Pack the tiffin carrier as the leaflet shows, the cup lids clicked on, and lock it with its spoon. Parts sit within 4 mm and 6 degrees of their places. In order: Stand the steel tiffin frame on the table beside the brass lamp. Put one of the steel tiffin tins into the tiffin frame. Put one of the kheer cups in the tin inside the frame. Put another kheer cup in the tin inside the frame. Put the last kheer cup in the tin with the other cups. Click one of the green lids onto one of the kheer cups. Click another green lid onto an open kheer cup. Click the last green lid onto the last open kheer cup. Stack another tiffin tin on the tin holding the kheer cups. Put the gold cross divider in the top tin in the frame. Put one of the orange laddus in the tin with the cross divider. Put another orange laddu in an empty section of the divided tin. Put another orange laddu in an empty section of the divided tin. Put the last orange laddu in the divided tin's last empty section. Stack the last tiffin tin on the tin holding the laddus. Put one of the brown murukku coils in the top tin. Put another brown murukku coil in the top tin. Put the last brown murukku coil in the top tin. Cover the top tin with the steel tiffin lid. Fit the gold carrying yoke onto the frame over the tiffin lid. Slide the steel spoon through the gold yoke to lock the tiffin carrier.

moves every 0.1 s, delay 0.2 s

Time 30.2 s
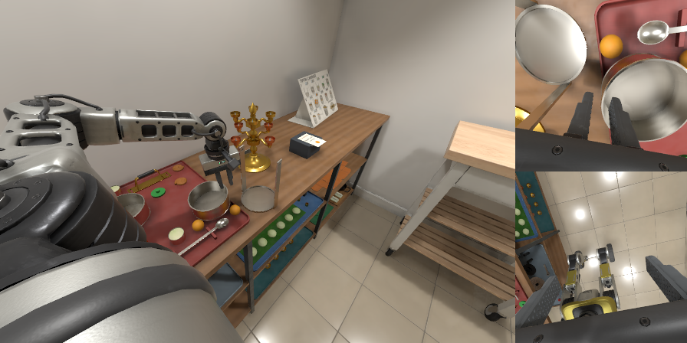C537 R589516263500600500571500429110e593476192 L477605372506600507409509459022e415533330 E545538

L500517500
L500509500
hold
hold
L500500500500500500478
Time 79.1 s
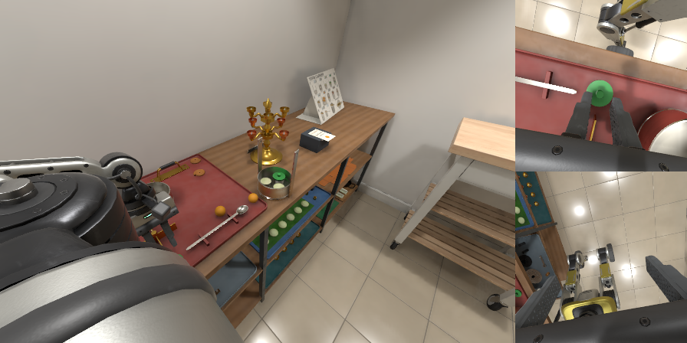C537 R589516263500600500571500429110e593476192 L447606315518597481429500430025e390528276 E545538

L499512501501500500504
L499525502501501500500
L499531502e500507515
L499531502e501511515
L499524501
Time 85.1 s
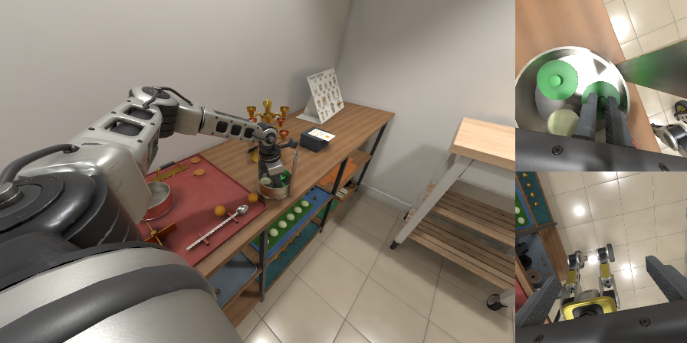C537 R589516263500600500571500429110e593476192 L523615383526596505515501401012e450533348 E545538

hold
hold
hold
L501500500
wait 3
L500500500500500500512
hold
hold
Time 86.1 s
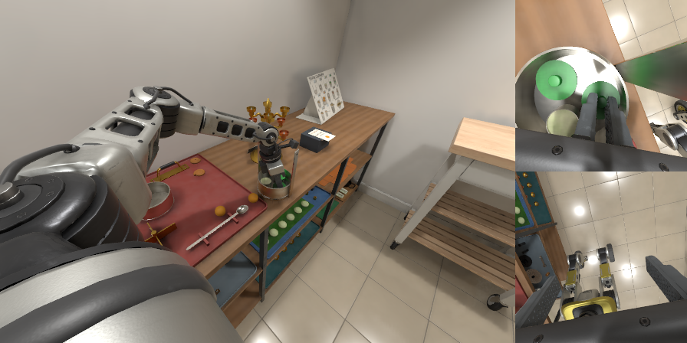C537 R589516263500600500571500429110e593476192 L523615383526596505515500401025e451533348 E545538

hold
L499495500
L499486500500499500500
L491482497500493501500
L476485494500483501500
L459491490499472502500
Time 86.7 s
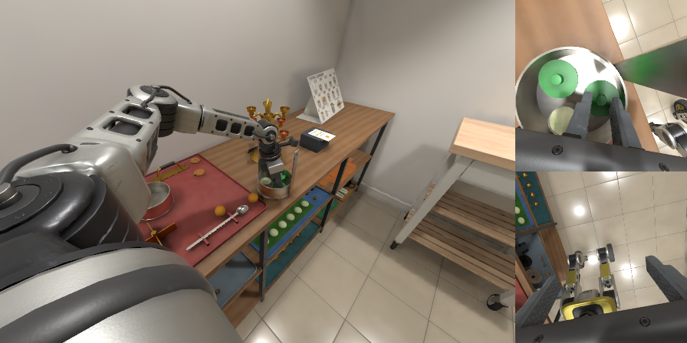C537 R589516263500600500571500429110e593476192 L522611382526596505517501402024e448531347 E545538

L446496486498463502500
L440500484498457502500
L438500483498455502500
L438500482497456502500
L437500482497456502500
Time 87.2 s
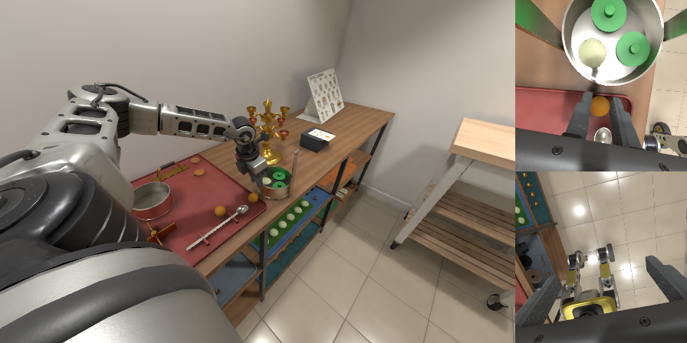C537 R589516263500600500571500429110e593476192 L496607375515597517573500432024e423532336 E545538

L437500482497455502500
L437500481496455501500e466513459
L437500481496456500500
L438500480497456500500
L438500480497455500500e478510455
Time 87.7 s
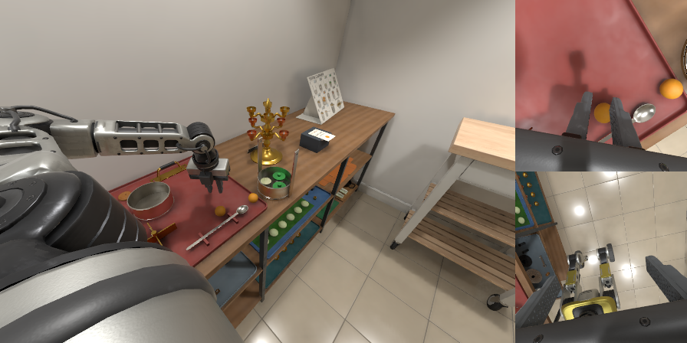C537 R589516263500600500571500429110e593476192 L461607365499599517600500510024e402538314 E545538

L438500480497455499500e482510454
L439500480497456498500e486510454
L441500481498458498500e490506458
L451500484498464499500e494505467
L464500488499474499500
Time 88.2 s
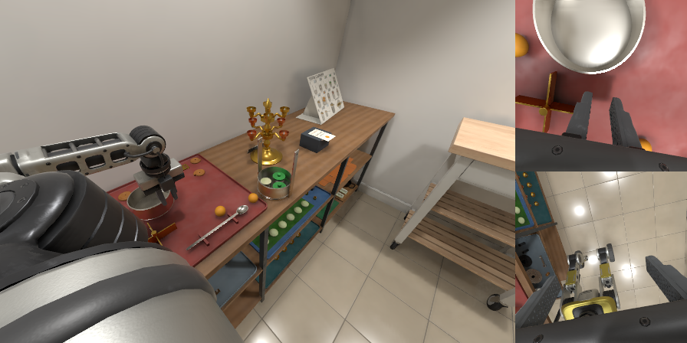C537 R589516263500600500571500429110e593476192 L427607354491599507558500581024e393543289 E545538

L478500493500484499500
L491500497
hold
hold
hold
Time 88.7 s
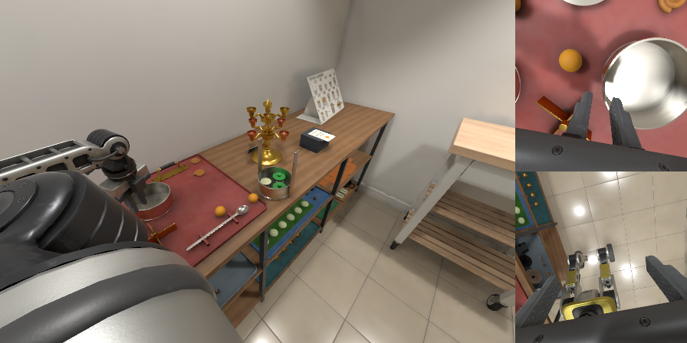C537 R589516263500600500571500429110e593476192 L413607350492600503527500596024e392544282 E545538

B499500500
B492500500
B481500500
B468500500
B456500500
